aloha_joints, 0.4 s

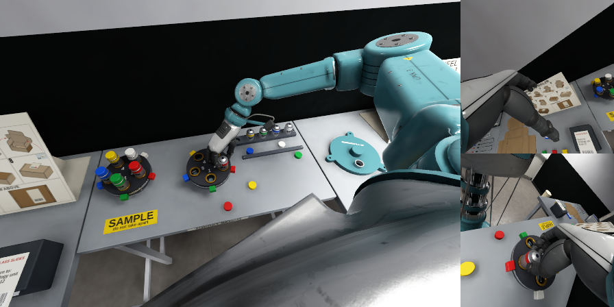R joints 88 56 -107 106 114 -47 -62, 391 -184 117, 0 0 -100, -9 100 0, 24, tips 14 26 124, 24 65 126, 6 65 125. L joints 108 58 -49 97 80 -112 33, 446 351 529, 0 0 -100, -100 0 0, 96, tips 15 12 123, 21 -106 124, 4 -106 125. Torso joints 392. Base. Head -31 54. Camera 104 -38 589, 51 -31 -81, -52 -85 0
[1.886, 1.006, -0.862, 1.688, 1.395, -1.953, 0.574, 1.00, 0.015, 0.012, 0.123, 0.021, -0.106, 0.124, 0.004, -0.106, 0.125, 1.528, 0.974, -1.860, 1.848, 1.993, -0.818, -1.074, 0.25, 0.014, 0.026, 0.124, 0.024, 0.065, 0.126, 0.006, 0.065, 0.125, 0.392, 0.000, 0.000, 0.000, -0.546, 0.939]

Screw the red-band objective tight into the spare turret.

[1.882, 1.009, -0.862, 1.695, 1.395, -1.951, 0.578, 1.00, 0.015, 0.012, 0.123, 0.021, -0.106, 0.124, 0.004, -0.106, 0.125, 1.596, 1.081, -1.996, 2.098, 1.324, -0.546, -0.023, 0.10, 0.017, 0.047, 0.118, 0.022, 0.054, 0.122, 0.005, 0.054, 0.121, 0.394, 0.000, 0.000, 0.000, -0.543, 0.938]
